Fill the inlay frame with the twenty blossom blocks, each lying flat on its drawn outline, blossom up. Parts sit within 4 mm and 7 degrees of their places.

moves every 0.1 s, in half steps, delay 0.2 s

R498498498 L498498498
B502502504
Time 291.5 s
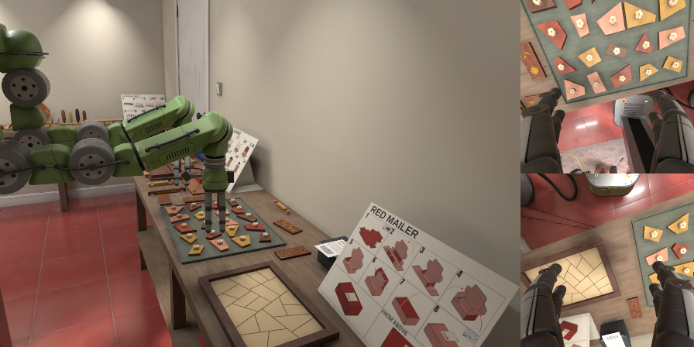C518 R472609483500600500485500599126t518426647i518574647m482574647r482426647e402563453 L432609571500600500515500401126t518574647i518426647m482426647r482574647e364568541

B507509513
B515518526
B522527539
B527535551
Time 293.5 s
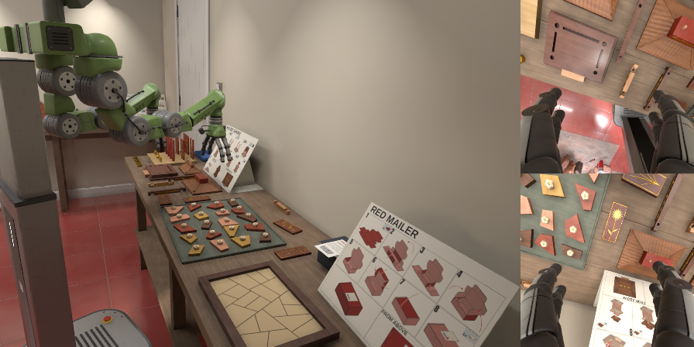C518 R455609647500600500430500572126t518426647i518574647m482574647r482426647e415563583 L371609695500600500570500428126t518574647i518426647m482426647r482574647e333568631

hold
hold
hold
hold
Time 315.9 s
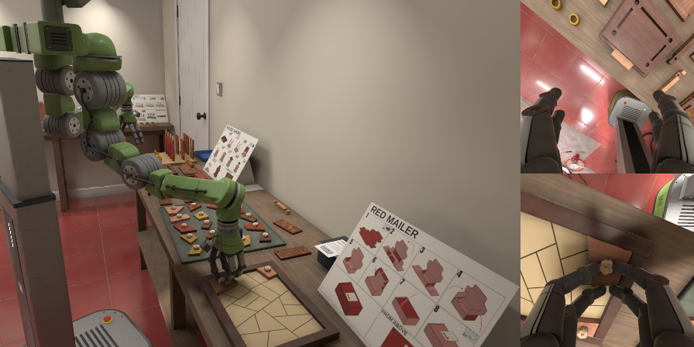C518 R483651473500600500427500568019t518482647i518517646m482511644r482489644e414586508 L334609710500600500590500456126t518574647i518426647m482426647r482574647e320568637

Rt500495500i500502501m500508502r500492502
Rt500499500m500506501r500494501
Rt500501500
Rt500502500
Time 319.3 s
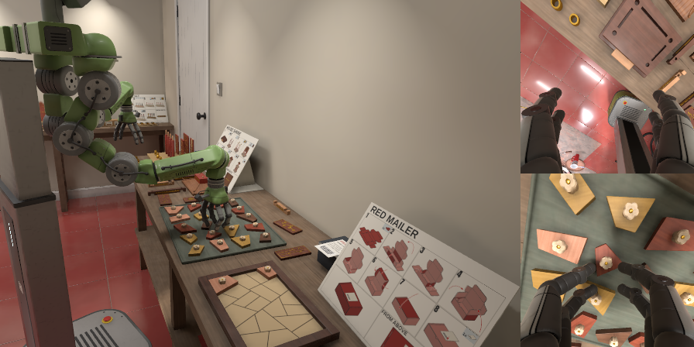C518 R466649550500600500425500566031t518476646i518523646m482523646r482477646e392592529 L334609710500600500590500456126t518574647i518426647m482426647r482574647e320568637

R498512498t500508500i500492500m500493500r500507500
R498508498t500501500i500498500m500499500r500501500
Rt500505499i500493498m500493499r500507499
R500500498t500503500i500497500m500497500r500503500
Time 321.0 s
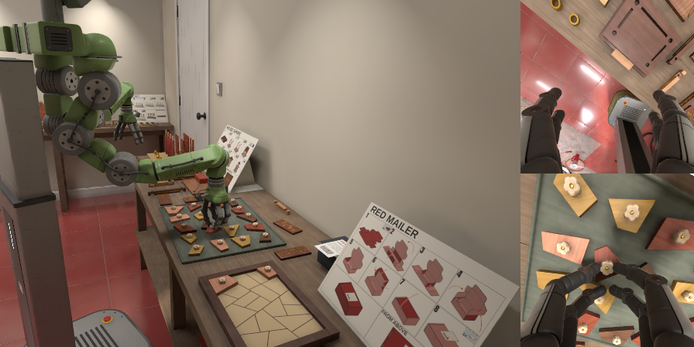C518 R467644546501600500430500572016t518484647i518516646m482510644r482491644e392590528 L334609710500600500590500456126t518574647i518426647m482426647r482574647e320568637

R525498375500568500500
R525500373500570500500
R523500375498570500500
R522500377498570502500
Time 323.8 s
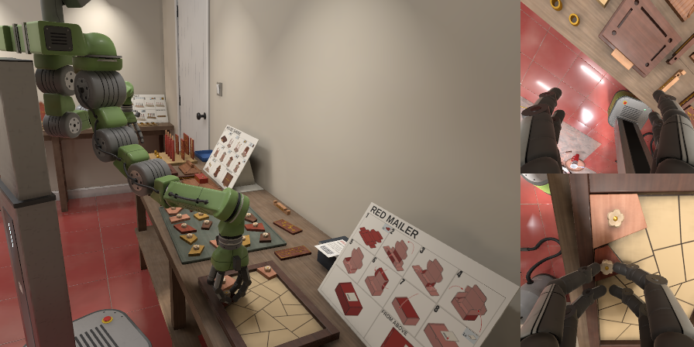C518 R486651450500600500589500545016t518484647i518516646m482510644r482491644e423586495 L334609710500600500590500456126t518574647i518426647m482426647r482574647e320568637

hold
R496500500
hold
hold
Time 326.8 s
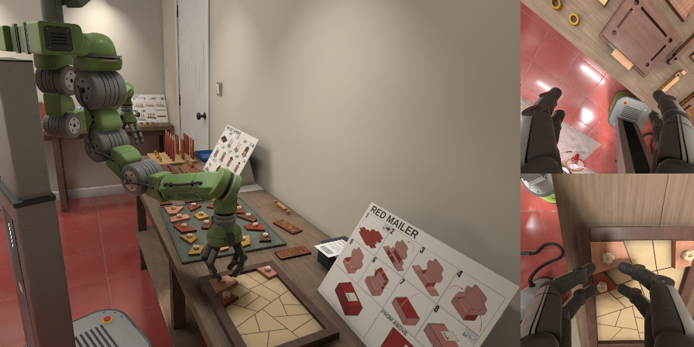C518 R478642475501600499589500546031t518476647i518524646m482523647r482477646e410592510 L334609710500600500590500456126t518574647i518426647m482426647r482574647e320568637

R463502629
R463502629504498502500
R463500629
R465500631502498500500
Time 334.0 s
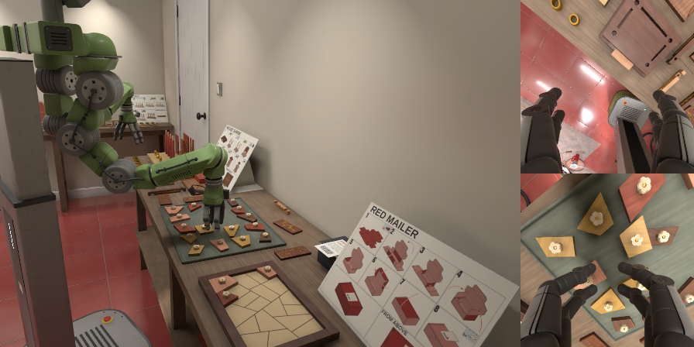C518 R463642544501599513499487599031t518477646i518523646m482523646r482476646e389597527 L334609710500600500590500456126t518574647i518426647m482426647r482574647e320568637

R481506539514476495500
R487504522510486496500
R494504510
R498502502502498500500
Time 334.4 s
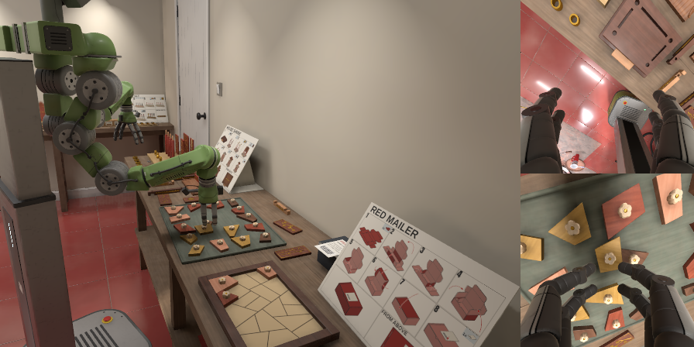C518 R459643552502598522483479596031t518477646i518524646m482523646r482476646e384599526 L334609710500600500590500456126t518574647i518426647m482426647r482574647e320568637

hold
hold
R500516502
R500532504500500502500
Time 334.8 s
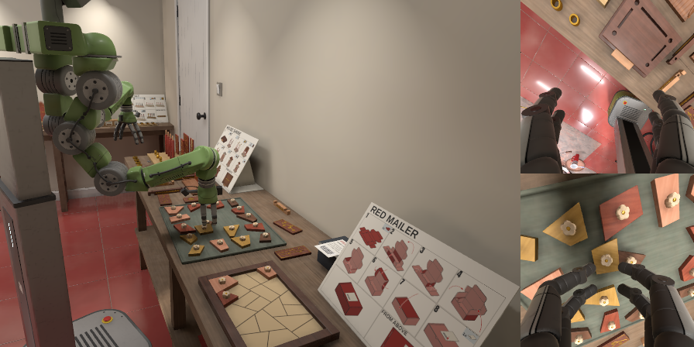C518 R459644553502597522482478596031t518477646i518524646m482523646r482476646e384599526 L334609710500600500590500456126t518574647i518426647m482426647r482574647e320568637

R500532504
R500520504t500502500i500498500m500498500r500502500
R500512502t500507500i500492500m500492500r500508500
R498508500t500503500i500498500m500498500r500502500
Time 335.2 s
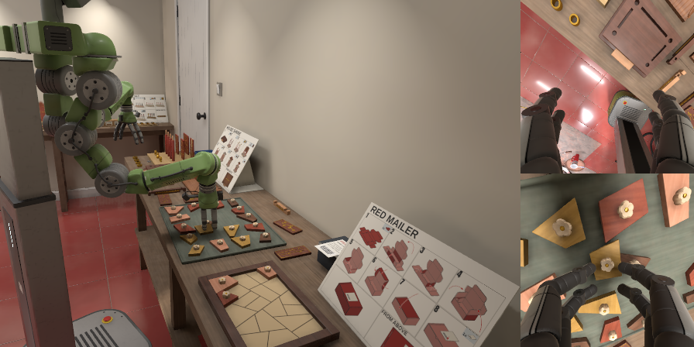C518 R459650554501598522482478596030t518477646i518523646m482523646r482476646e384601526 L334609710500600500590500456126t518574647i518426647m482426647r482574647e320568637

Rt500503499i500493498m500494498r500507498
Rt500501500i500498500m500499500r500502500
Rt500503501i500496501m500496501r500504501
hold
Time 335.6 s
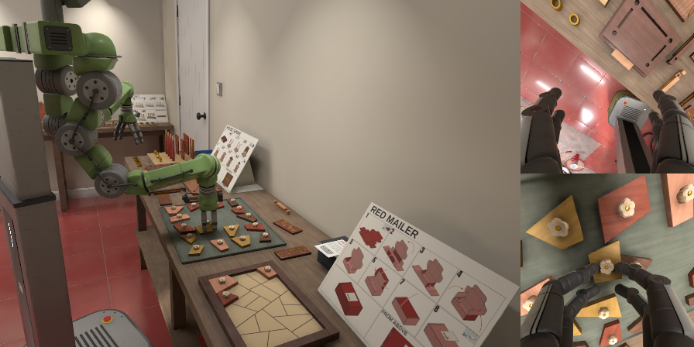C518 R459651554501598522482478596019t518481646i518517645m482517645r482483645e384601526 L334609710500600500590500456126t518574647i518426647m482426647r482574647e320568637

Rt500504500i500496500m500496500r500504500
Rt500502499m500497499r500503499
Rt500504498i500493497m500494497r500506497
hold
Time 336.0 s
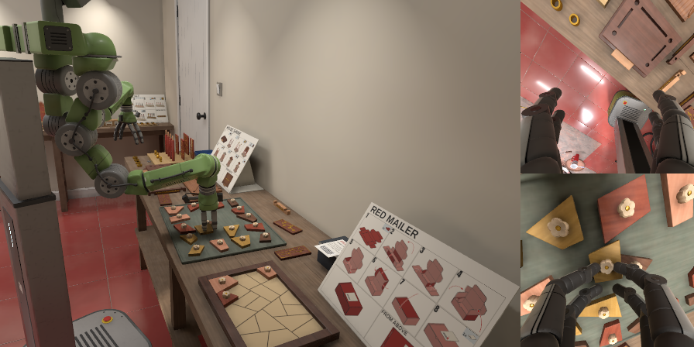C518 R459651554501597522482478596017t518483647i518516647m482514646r482486646e384601526 L334609710500600500590500456126t518574647i518426647m482426647r482574647e320568637

R500496498t500506498i500491497m500495498r500506498
R500476498
R500456494500498500500
R509458472494494500500r500501500
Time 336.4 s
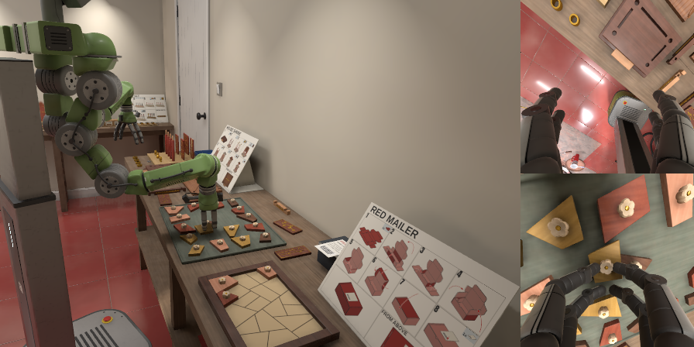C518 R459647554501597522482478596016t518484646i518515647m482509644r482492644e384601526 L334609710500600500590500456126t518574647i518426647m482426647r482574647e320568637

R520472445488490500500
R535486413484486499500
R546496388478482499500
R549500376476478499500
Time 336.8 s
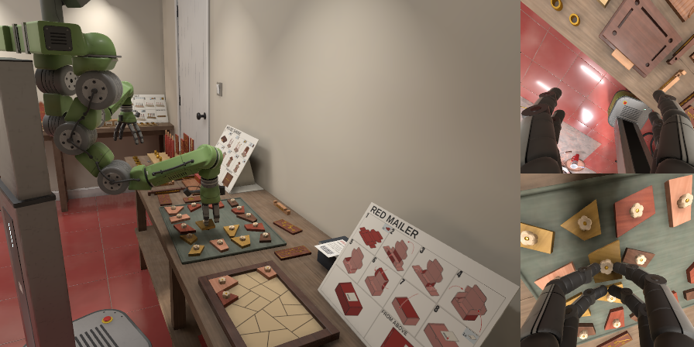C518 R465642540500599513474487596016t518484646i518515647m482508644r482493644e389597526 L334609710500600500590500456126t518574647i518426647m482426647r482574647e320568637

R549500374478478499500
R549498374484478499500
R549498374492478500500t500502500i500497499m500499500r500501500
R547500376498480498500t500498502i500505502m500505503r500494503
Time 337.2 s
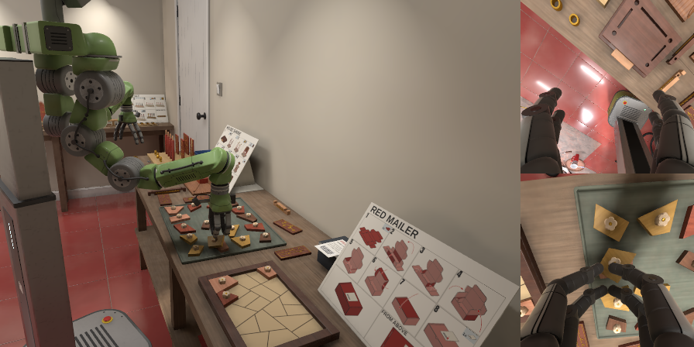C518 R475642516499600501460498592003t518489645i518508644m482508644r482493644e400593523 L334609710500600500590500456126t518574647i518426647m482426647r482574647e320568637

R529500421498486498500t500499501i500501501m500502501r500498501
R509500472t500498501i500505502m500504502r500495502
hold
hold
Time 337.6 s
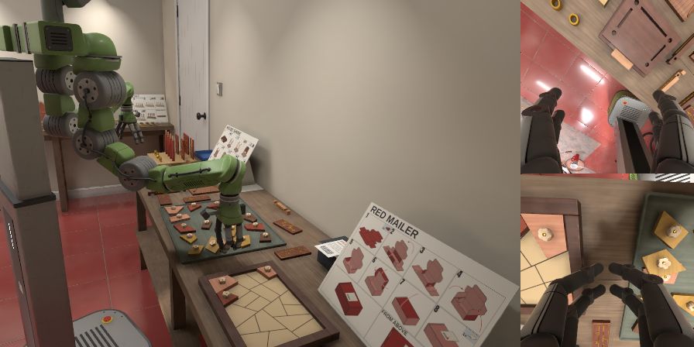C518 R482643499499600501451499587006t518488646i518510646m482511645r482490646e408591518 L334609710500600500590500456126t518574647i518426647m482426647r482574647e320568637

R498498500500500500500t500495501i500506501m500505501r500494501
Rt500491500i500510500m500510500r500490500
Rt500492500i500509500m500509500
hold
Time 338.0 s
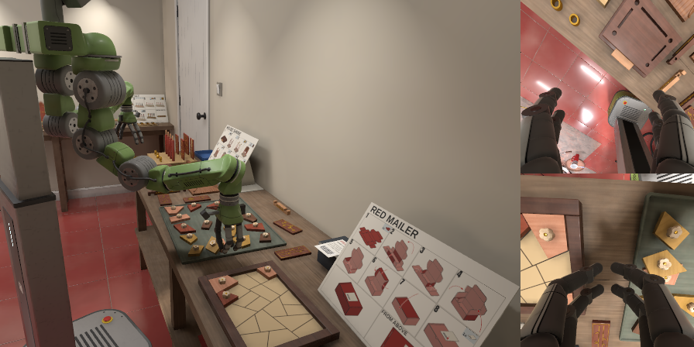C518 R481642499500600500451499587016t518483647i518516647m482516647r482484647e408591518 L334609710500600500590500456126t518574647i518426647m482426647r482574647e320568637

hold
hold
hold
hold
hold
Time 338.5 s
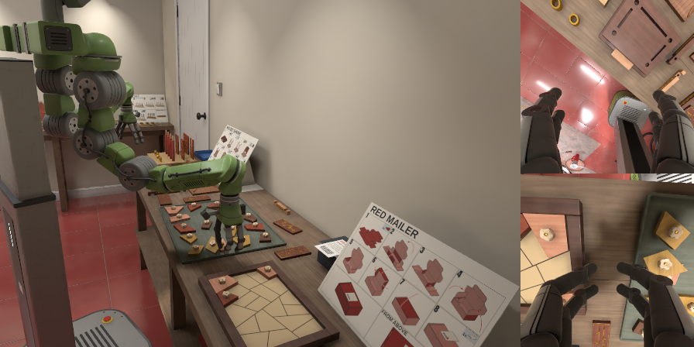C518 R481643499500600500451499587027t518479646i518522646m482522646r482478646e408591518 L334609710500600500590500456126t518574647i518426647m482426647r482574647e320568637

hold
Re502510500 Le500498500
hold
hold
hold
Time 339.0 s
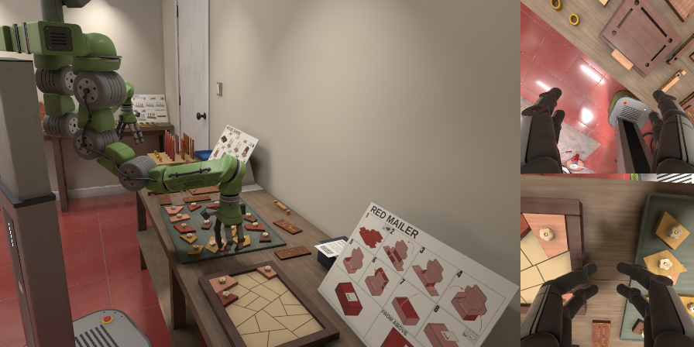C518 R481643499500600500451500587027t518479646i518522646m482522646r482478646e408592518 L334609710500600500590500456126t518574647i518426647m482426647r482574647e320568637

hold
hold
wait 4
R492498506506508496500t500498500i500502500m500502500r500499500
R484496513512518490500
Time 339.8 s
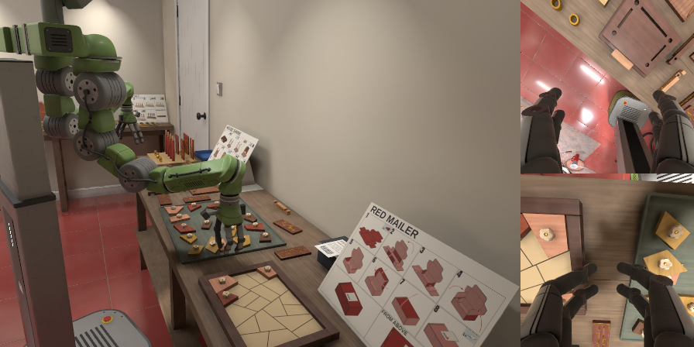C518 R482643499500600500451499587027t518479646i518522646m482522646r482478646e408592518 L334609710500600500590500456126t518574647i518426647m482426647r482574647e320567637

R475496523519530485500
R469500529525536483500r500499500
R467502533529538483500
R467500533531540485500
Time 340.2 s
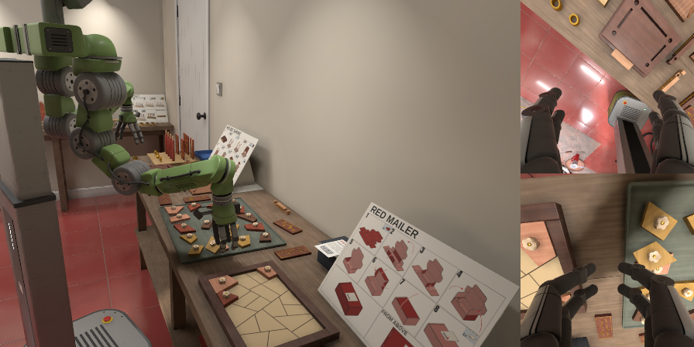C518 R477642504511599512469491595031t518477646i518524646m482524646r482477646e399597520 L334609710500600500590500456126t518574647i518426647m482426647r482574647e320567637

R469502533534538487500
R471502531534536489500
R473502527532532491500
R475504523528528493500
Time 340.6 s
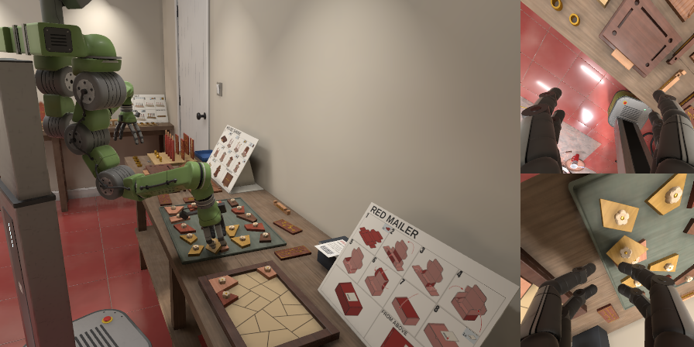C518 R470642513528591532498468595031t518477646i518524646m482524646r482476646e386602523 L334609710500600500590500456126t518574647i518426647m482426647r482574647e320567637

R483506515520518497500
R492500506512510500500
R496498502
hold
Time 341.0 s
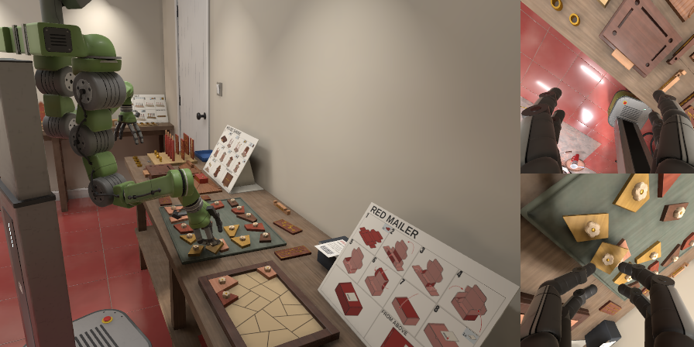C518 R467642516535585539509456589031t518477646i518524646m482524646r482476646e380610526 L334609710500600500590500456126t518574647i518426647m482426647r482574647e320567637

hold
hold
hold
R502506500
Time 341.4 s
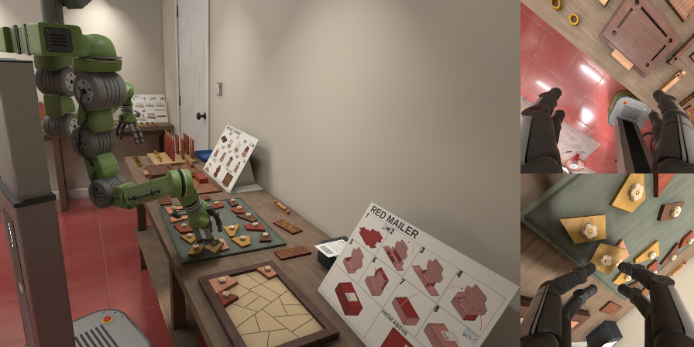C518 R467642517534585539508455589031t518477646i518524646m482524646r482476646e380610526 L334609710500600500590500456126t518574647i518426647m482426647r482574647e320567637

hold
R502502500
hold
hold
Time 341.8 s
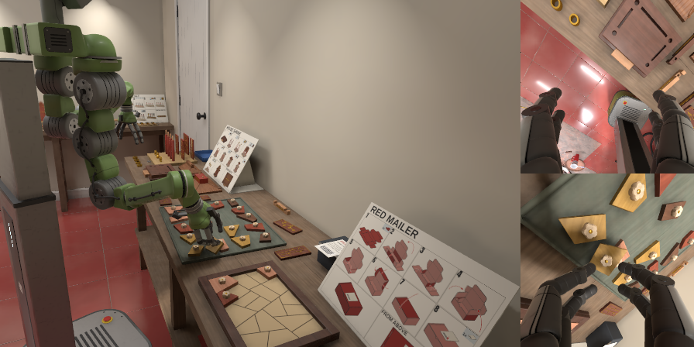C518 R468643517534585539508455589031t518477646i518524646m482524646r482476646e381611526 L334609710500600500590500456126t518574647i518426647m482426647r482574647e320567637

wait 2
R498500498
R496500498
hold
Re506512496
hold
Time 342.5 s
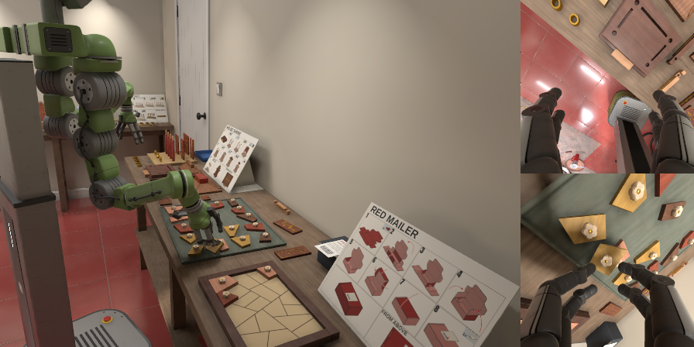C518 R468643517534585539508455589031t518477646i518524646m482524646r482476646e380611526 L334609710500600500590500456126t518574647i518426647m482426647r482574647e320567637

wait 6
R498474498
R498448498
R500442498
R500452500
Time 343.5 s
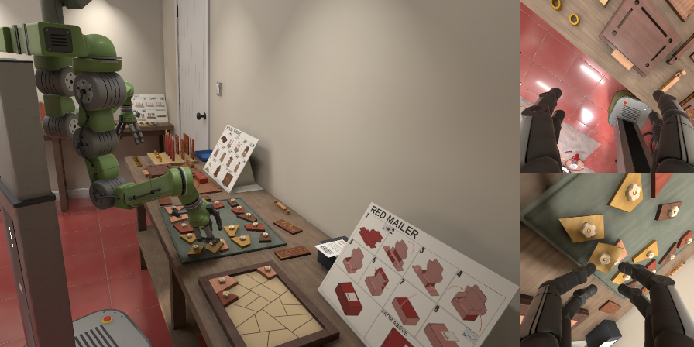C518 R467638517534585539508456589031t518477646i518524646m482524646r482476646e382611525 L334609710500600500590500456126t518574647i518426647m482426647r482574647e320567637

R500472500
R500490500
R500498498
hold
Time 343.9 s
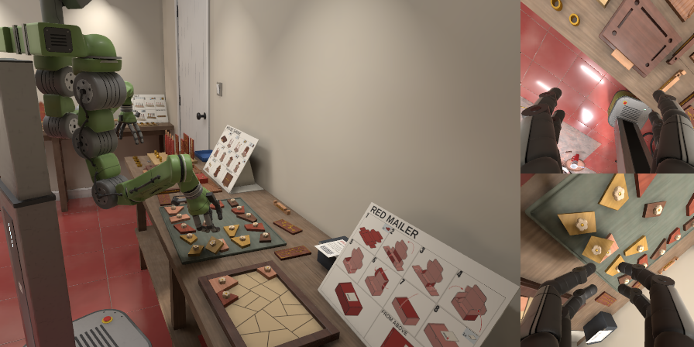C518 R467631517534585539508456589031t518477646i518524646m482524646r482476646e384610524 L334609710500600500590500456126t518574647i518426647m482426647r482574647e320567637

hold
R498510498e500512500 L498508498e500510500
R498526498e500528500 L498526498e500528500
R498540500e500540500 L498540498e500540500
R500546500e498544500 L500544500e500544500
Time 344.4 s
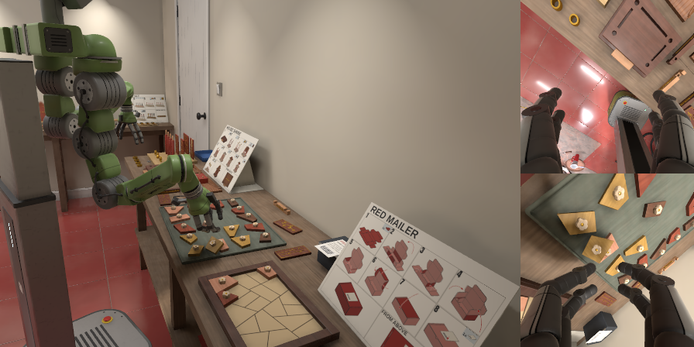C518 R467633517534585539508455589031t518477646i518524646m482524646r482476646e384613524 L334611710500600500590500456126t518574647i518426647m482426647r482574647e320570637

R500542498e500544500 L500542500e500544502
R498530498e502534500 L500530498e500532500
R498512498e502516500 Le500514500
hold
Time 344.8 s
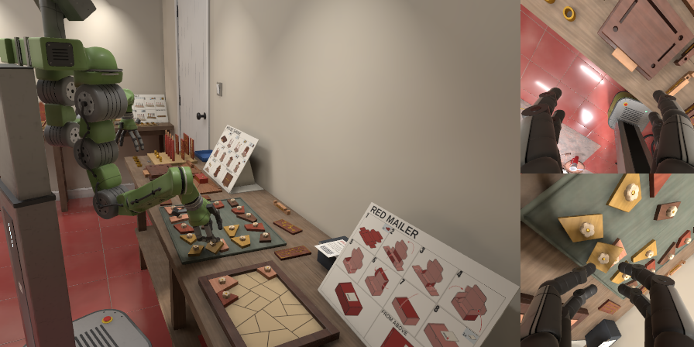C518 R468642517534585539508455589031t518477646i518524646m482524646r482476646e384621524 L334621710500600499590500456126t518574647i518426647m482426647r482574647e320579637

hold
hold
hold
R508516504502500498500
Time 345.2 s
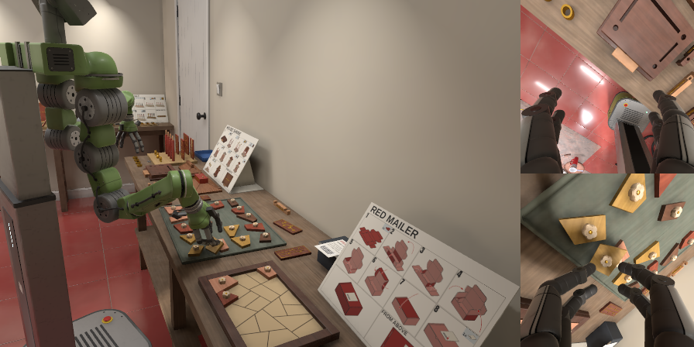C518 R467643517534585539508455589031t518477646i518524646m482524646r482476646e384622524 L334621710500600500590500456126t518574647i518426647m482426647r482574647e320579637

R514528511
R512526510
R506518506t500502500i500498500m500498500r500502500
R504512502t500508500i500492500m500492500r500508500
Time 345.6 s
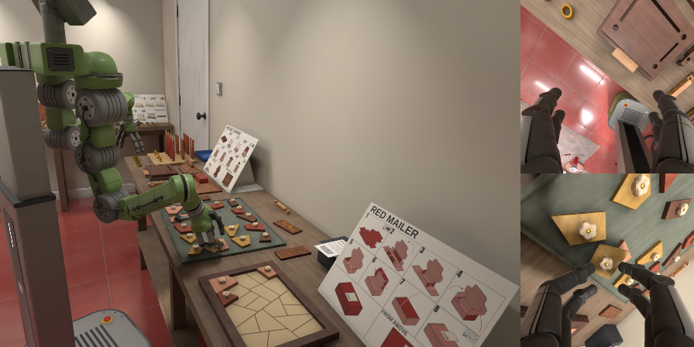C518 R470648519534585540508455589031t518477646i518524646m482524646r482476646e383623524 L334621710500600500590500456126t518574647i518426647m482426647r482574647e320579637

R502506502t500501500i500498500m500498500r500502500
R500502500t500504499i500493498m500493498r500507498
Rt500503500i500497500m500497500r500503500
Ri500496500m500496500r500504500
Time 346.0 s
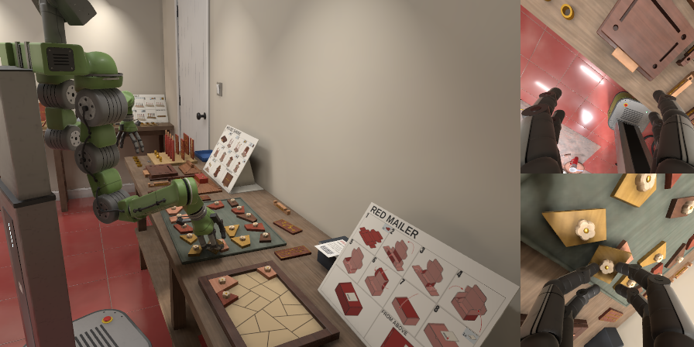C518 R470649520535585540508455589021t518481646i518518646m482518646r482482646e383623525 L334621710500600500590500456126t518574647i518426647m482426647r482574647e320579637

Rt500503501r500503501
Rt500499500i500501500r500501500
Rt500503499i500495499m500496499r500504499
Rt500505498i500493498m500495498r500505498
Ri500492498m500494498r500505498
Rt500506499r500504499 L498498498
